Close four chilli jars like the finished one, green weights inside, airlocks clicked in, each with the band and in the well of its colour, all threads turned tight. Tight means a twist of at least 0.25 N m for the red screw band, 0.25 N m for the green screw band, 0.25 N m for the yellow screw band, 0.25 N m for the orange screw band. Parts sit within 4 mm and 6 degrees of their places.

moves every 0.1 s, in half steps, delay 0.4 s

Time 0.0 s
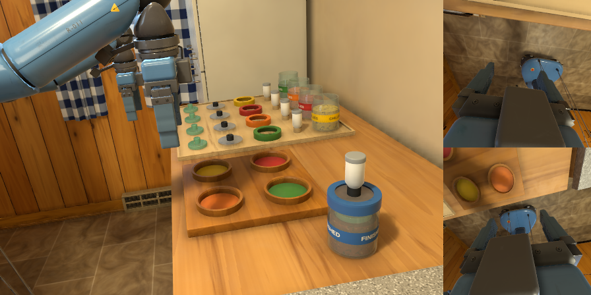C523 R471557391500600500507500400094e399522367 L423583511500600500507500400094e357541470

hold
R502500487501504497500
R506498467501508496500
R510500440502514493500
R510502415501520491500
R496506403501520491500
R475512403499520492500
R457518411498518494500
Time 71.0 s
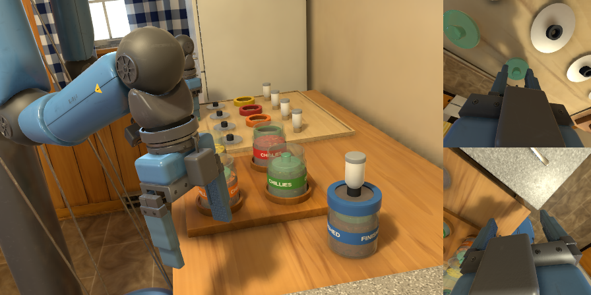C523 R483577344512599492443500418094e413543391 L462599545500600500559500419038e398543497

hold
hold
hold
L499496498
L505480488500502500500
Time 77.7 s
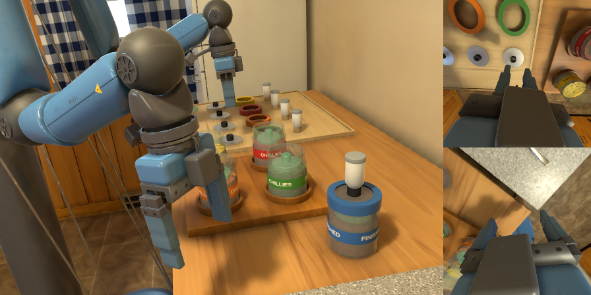C523 R483577343512599492443500418094e413543391 L494576493506600500506499400029e415542501

L458516598503470497500
L456516598503470497506
L456514598503470497500
L456514598504470499500
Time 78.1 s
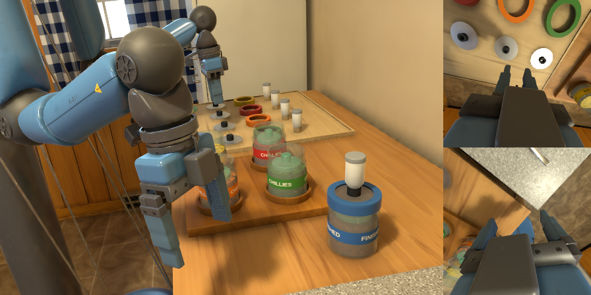C523 R483577343512599492443500418094e413543391 L483580517507600502532499405033e404543502

L458516598504470499500
L458516598504470499500
L458514598504470499500
L456514598504470499503
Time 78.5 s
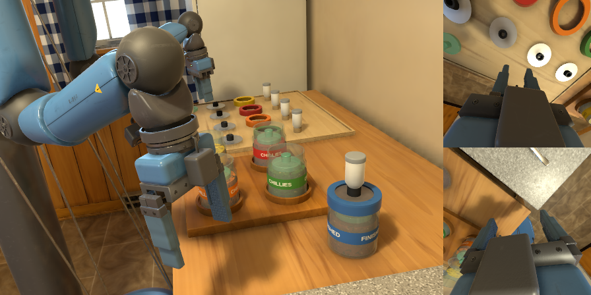C523 R483577343512599492443500418094e413543391 L474582536508600504550499414035e399543500

L458516598504472499500
L462518590504474499500
L471520568502480499500
L481520546502486499500
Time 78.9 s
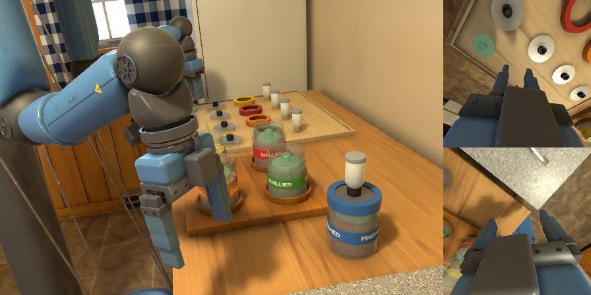C523 R483577343512599492443500418094e413543391 L464586558509599508569500428035e402543500

L490512522
hold
hold
hold
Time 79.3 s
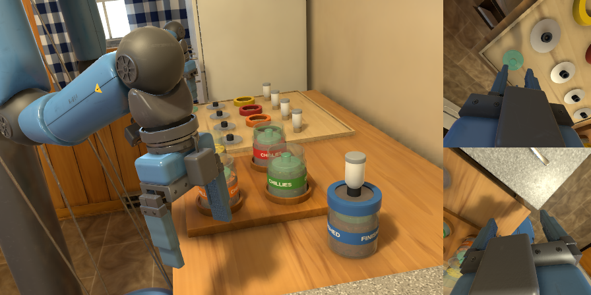C523 R483577344512599492443500418094e413543391 L457590573508599510580500440038e405543504

L503518501
L506536504502500499500
L503538503
L501534502
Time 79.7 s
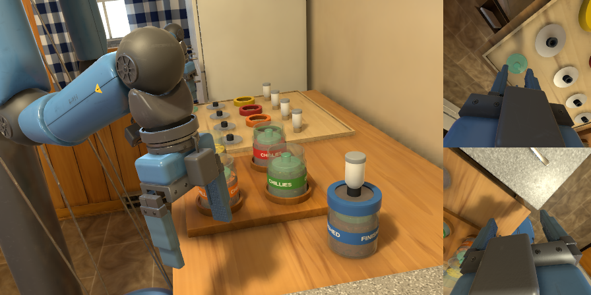C523 R483577343512599492443500418094e413543391 L457591574508599511580500440038e405543504

L500520500
hold
hold
L500498500500500500471
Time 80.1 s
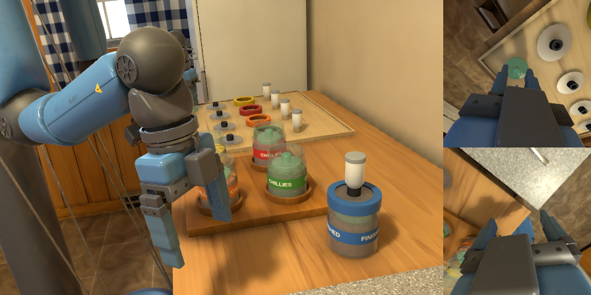C523 R483577344512599492443500418094e413543391 L458599575508599512580500440038e405543504

hold
hold
hold
L500500500
hold
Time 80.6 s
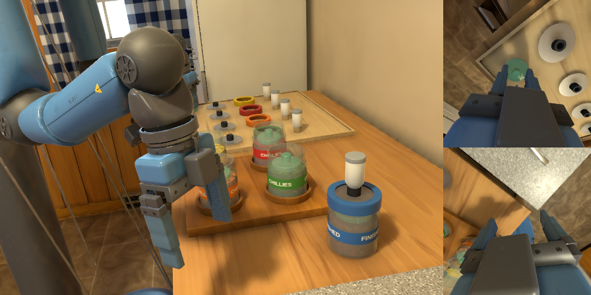C523 R483577343512599492443500418094e413543391 L458599574508599512580500440038e405543504

L500496500
L501478496
L503456489499504498500
L505434475500508500500
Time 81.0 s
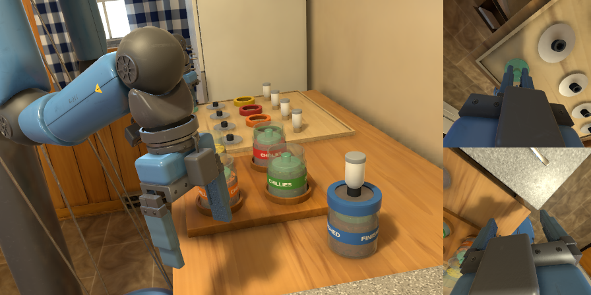C523 R483577343512599492443500418094e413543391 L458599574508599512580500440018e405543504

L506422460500514500500
L510430438500520500500
L514448420498526501500
L515470409498530501500
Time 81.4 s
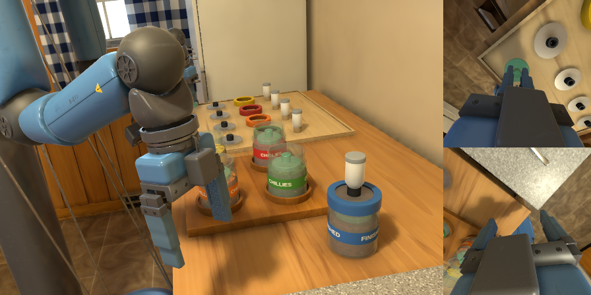C523 R483577344512599492443500418094e413543391 L459590572509599512578500438018e404543503

L518484404498532501500
L518490404500534500500
L518492404500534500500
L517492402497534499500
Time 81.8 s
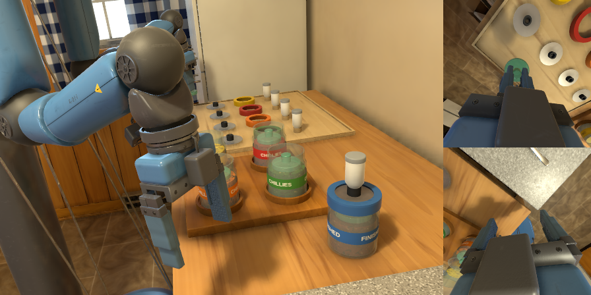C523 R483577343512599492443500418094e413543391 L461578555511599510565501424018e399543498

L516492400497534499500
L519492402498534501500
L519492402498534501500
L519490402498534501500
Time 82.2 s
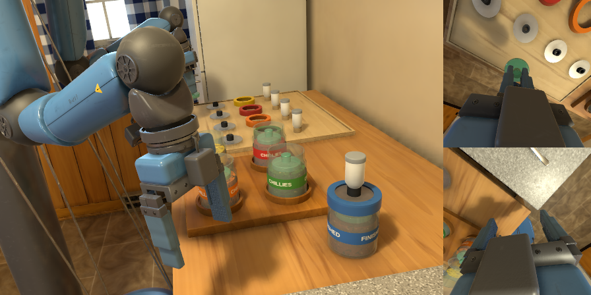C523 R483577343512599492443500418094e413543391 L465576534513599507544501410018e390542495

L517490402498532501500
L517492402498532501500
L519492402497534499500
L519490402498534501500
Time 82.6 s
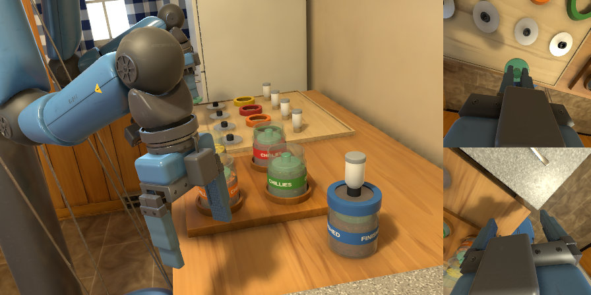C523 R483577344512599492443500418094e413543391 L469574512514599504519501402018e386541500

L517490402500534500500
L518492400500534500500
L518492400498534501500
L519490402498534501500
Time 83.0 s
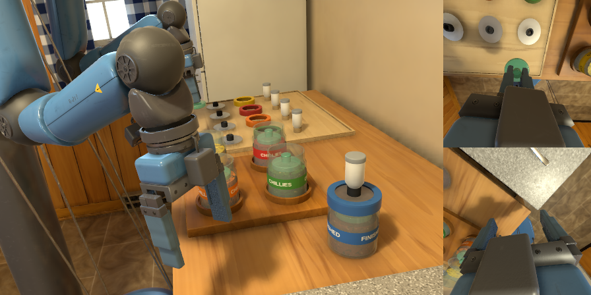C523 R483577344512599492443500418094e413543391 L473572491514599500494501400018e391542504

L517490402498534501500
L516490400498532501500
L517492402498532501500
L518494404498532501500
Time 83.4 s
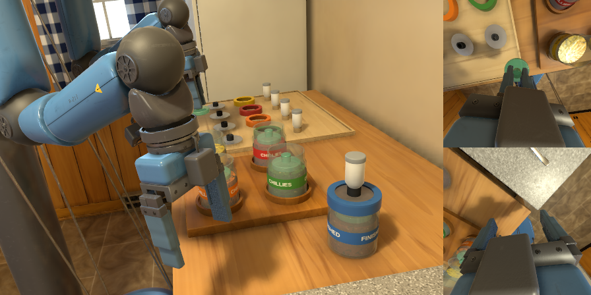C523 R483577344512599492443500418094e413543391 L477570469513599497468501405018e403543503

L516498411500530500500
L511508436500522500500
L506514460498514501500
L502508480497508499500
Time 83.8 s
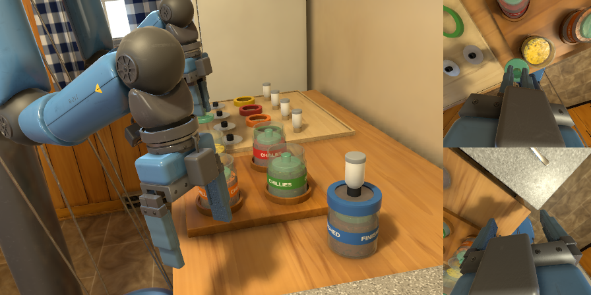C523 R483577343512599492443500418094e413543391 L480568447512599493446500416018e414542494

L501502496
hold
hold
L500516500
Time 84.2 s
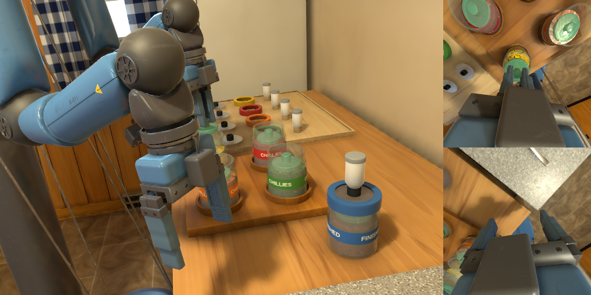C523 R483577343512599492443500418094e413543391 L482570437511599491436500423018e418541490

L500536500
L501544502
L501542502
L498532501
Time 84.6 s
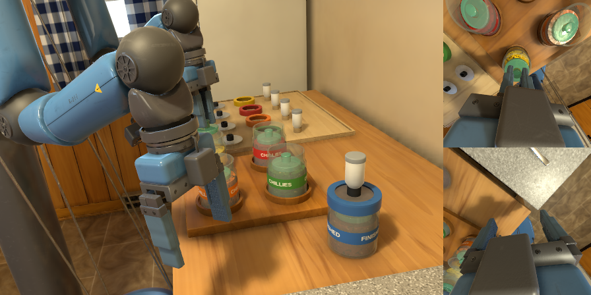C523 R483577344512599492443500418094e413543391 L482572437511599491436500423018e418541490

L498520501
L500508500
hold
hold
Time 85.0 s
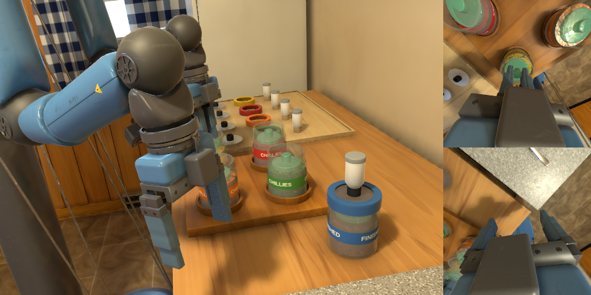C523 R483577344512599492443500418094e413543391 L482581437511599491436500423018e416542492

L500502500
L500500500501500502510
L500500500501500502507
hold
hold
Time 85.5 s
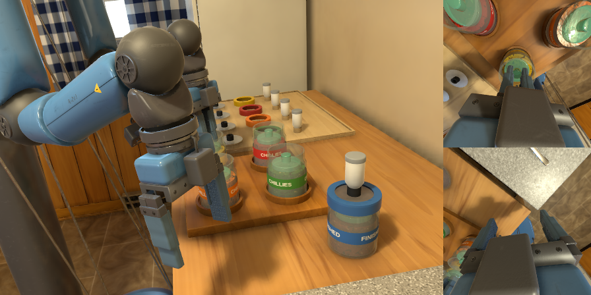C523 R483577344512599492443500418094e413543391 L482581437511599491436500423018e416542492

L500494500
L500474500
L500456506500498500500
L508454537501488502500
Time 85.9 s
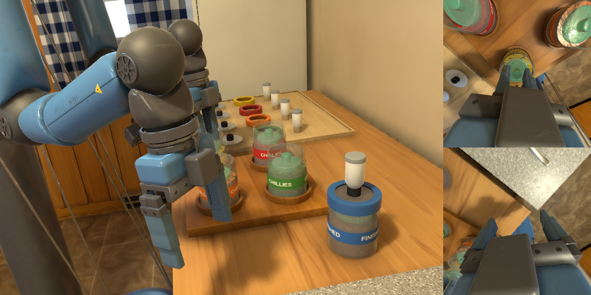C523 R483577343512599492443500418094e413543391 L482581437510599491436500423028e416542492

L516464570503478503505
L518492589504474505500
L519518597504472507509
L519532597504470507500
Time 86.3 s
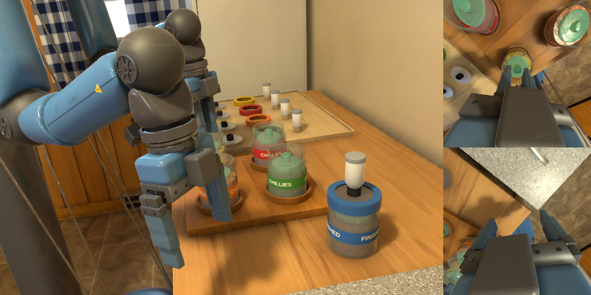C523 R483577343512599492443500418094e413543391 L483574441510599492439500421025e417541492

L520534594504470507510
L519536593504472507500
L519538593504472505500
L517542587504474505500
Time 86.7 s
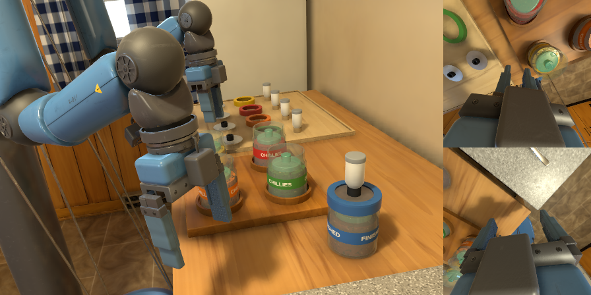C523 R483577344512599492443500418094e413543391 L487576461507600496458499409034e415542497

L516544577502476506500
L511542555501482504500
L507534534503490501503
L502518514
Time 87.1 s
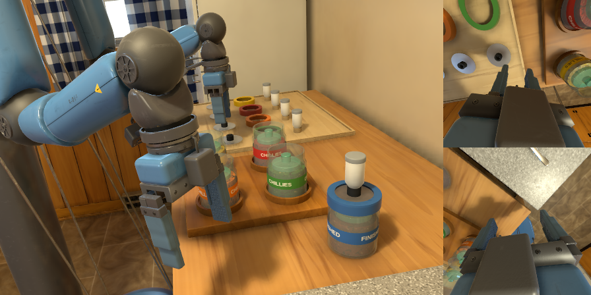C523 R483577343512599492443500418094e413543391 L491584481502600499478500403038e414542500

L501504502
L500498500500500500500
hold
L500500500
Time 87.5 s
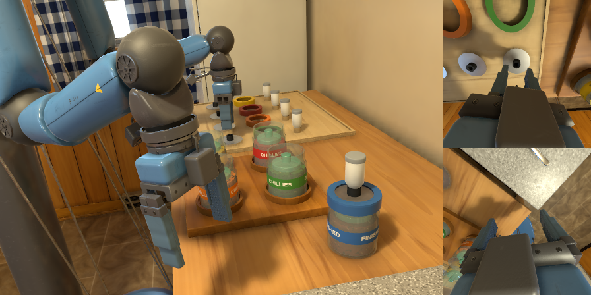C523 R483577344512599492443500418094e413543391 L493592490500600500487500401041e414542501

hold
hold
hold
hold
hold
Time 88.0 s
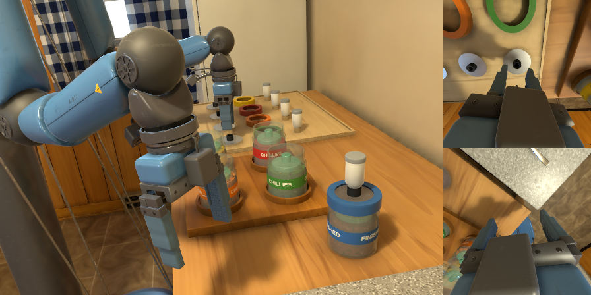C523 R483577344512599492443500418094e413543391 L493592490500600500487500401041e414542501

L499498498
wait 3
L500520500
L501538502
L501540502
L500534500
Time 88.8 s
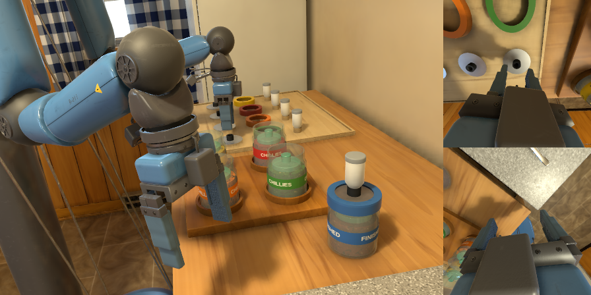C523 R483577344512599492443500418094e413543391 L493591490500600500487500401041e414542501

L500520500
hold
hold
L500498500499500498469
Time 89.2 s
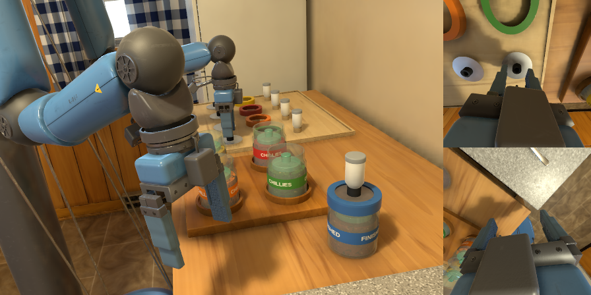C523 R483577343512599492443500418094e413543391 L493599490500600500487500401041e414542501

hold
hold
hold
hold
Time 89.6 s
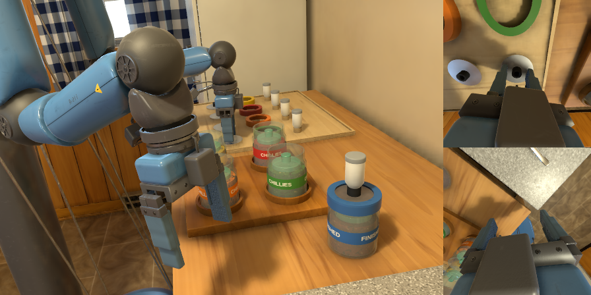C523 R483577343512599492443500418094e413543391 L493600490500600500487500401041e414542501

hold
hold
hold
L500496500
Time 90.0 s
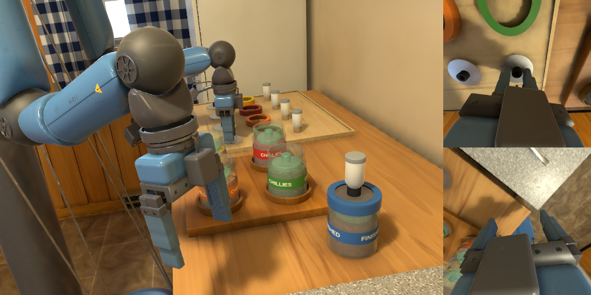C523 R483577344512599492443500418094e413543391 L493600490501600500487500401021e414542501

L501478497499500498500
L504456492501502496500
L504432486499502492500
L508414480499504490500
L512412467499506490500
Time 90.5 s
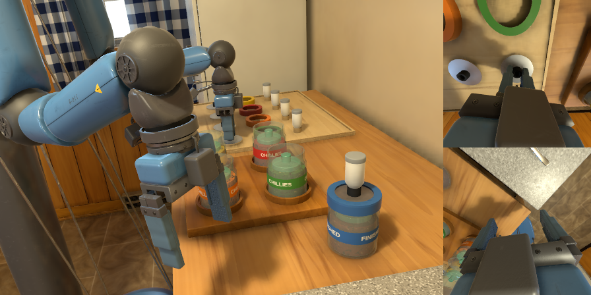C523 R483577344512599492443500418094e413543391 L493598490501600500487500401020e413543501

L520420450497510490500
L526442431498514494500
L530464417499516496500
L531480408499516498500
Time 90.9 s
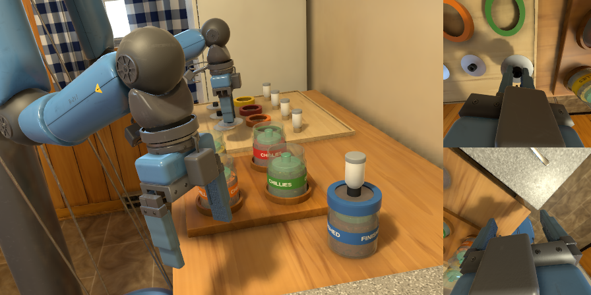C523 R483577344512599492443500418094e413543391 L495581485509600499484500401020e414542500

L533490405500518500500
L533492405498518501500
L531490406498518501500
L531490406499518498500
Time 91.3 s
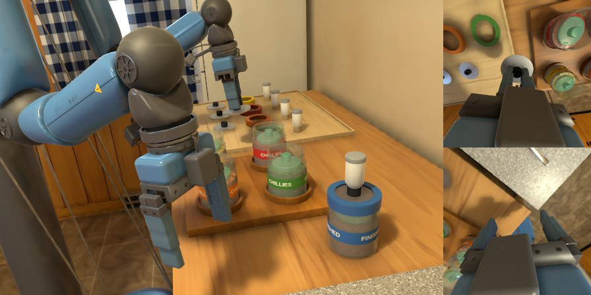C523 R483577344512599492443500418094e413543391 L501572467512599497472501404020e424540495

L531492406499518498500
L531492406498518501500
L531490408498518501500
L531490406500518500500
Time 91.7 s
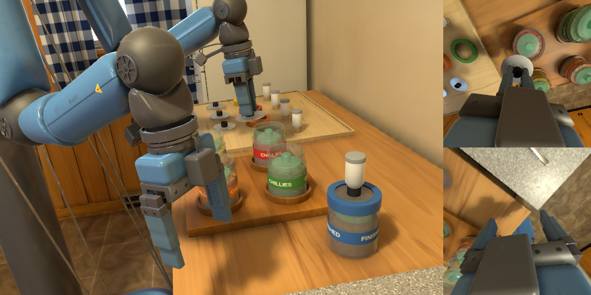C523 R483577344512599492443500418094e413543391 L509570446511599496459501409020e435536485

L531492408501518502500
L529498413504516507500
L524504423507514510500
L515508449507510510500
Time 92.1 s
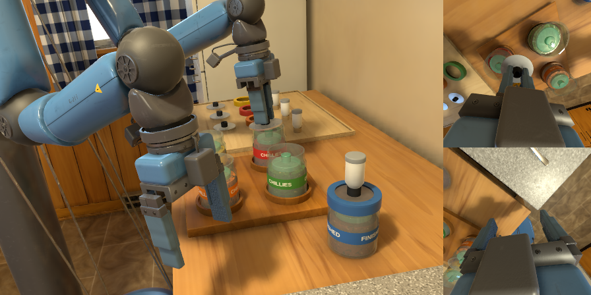C523 R483577343512599492443500418094e413543391 L516568425510599494447500415020e446527473

L507510477505506509500
L502508493
hold
hold
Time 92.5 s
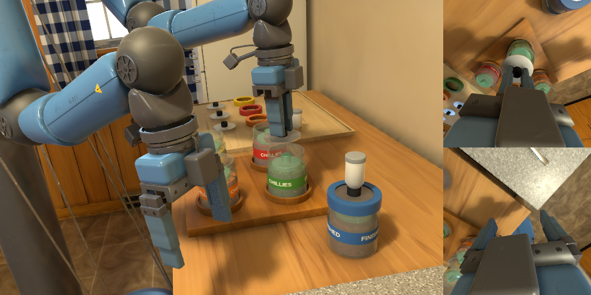C523 R483577343512599492443500418094e413543391 L521569408502600499438501421020e457512459

hold
L500512500
L500522500503500501500
L498522501
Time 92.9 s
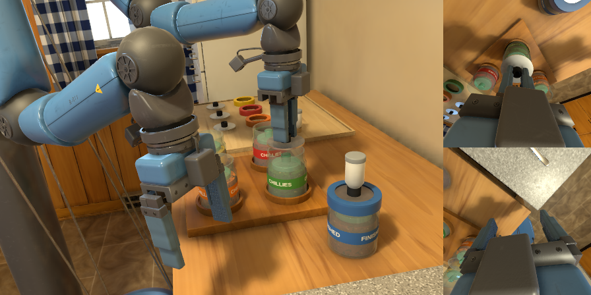C523 R483577344512599492443500418094e413543391 L521570407500600499437500422020e459510458

L500516500
L499508503
hold
hold
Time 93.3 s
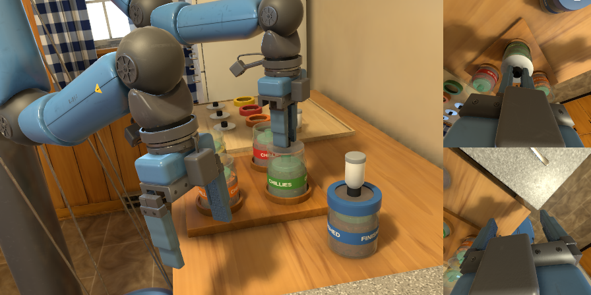C523 R483577343512599492443500418094e413543391 L521574407500600501437500422020e459509457

hold
L500502500
L500500500500500500514
hold
hold
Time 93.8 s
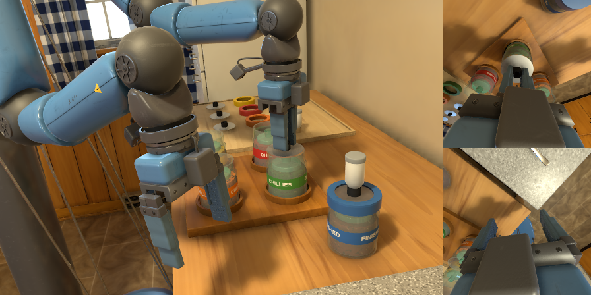C523 R483577343512599492443500418094e413543391 L521574407500600500437500422020e459509457

hold
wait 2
L501494502
L498476507500498500500
L495458516500496500500
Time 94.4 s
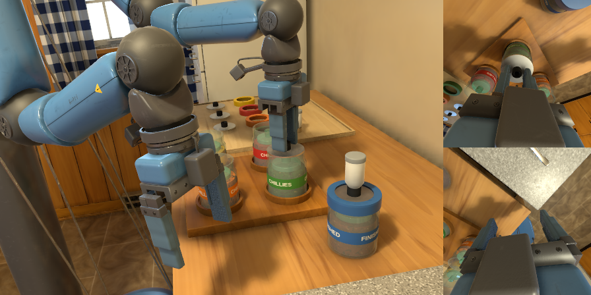C523 R483577343512599492443500418094e413543391 L521574408500600500437500422034e459509457

L487452544500490500500
L479456572500484500500
L472482591500480500500
L470508598500478500500
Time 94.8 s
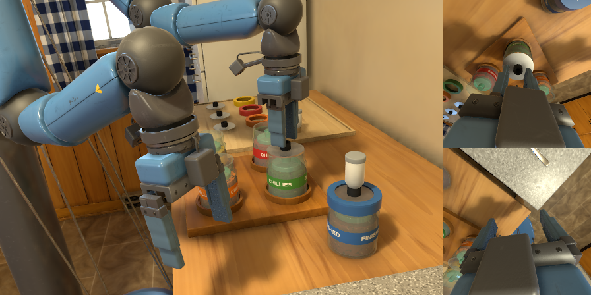C523 R483577343512599492443500418094e413543391 L520568410500600500439500421034e458511459

L471522600501478502500
L473526599501478502503
L472526597502478499500
L470526598502478499500
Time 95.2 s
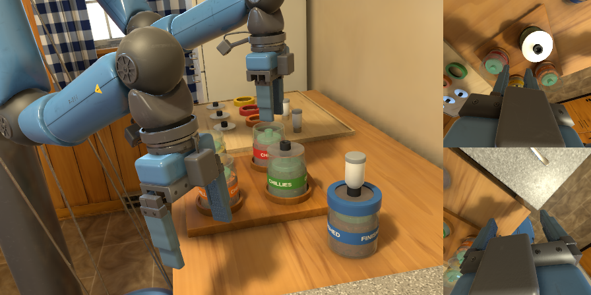C523 R483577344512599492443500418094e413543391 L514566430500600500452500412034e450524471

L470526598501478502500
L470526598501478502500
L472526597502478499500
L472528595502478499500
